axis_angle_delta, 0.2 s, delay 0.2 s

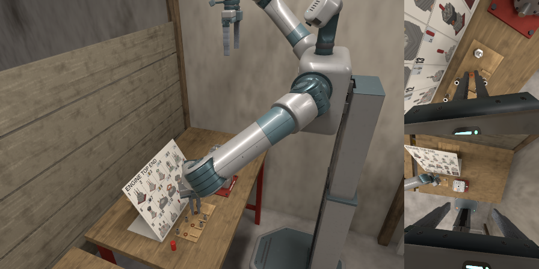R 438 -60 705, 0 0 -100, 0 -100 0, 128. L 491 336 40, 1 0 -100, -80 -60 0, 17. Base. Camera 50 1110 977, 38 -78 -50, -91 -40 -6

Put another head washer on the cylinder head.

right position: -0.1 0.0 0.0
left position: -0.1 -0.5 11.0; rotation: 0.10 0.05 -0.99 3.6; gripper: 0.0
base: 0.0 0.0 0.0
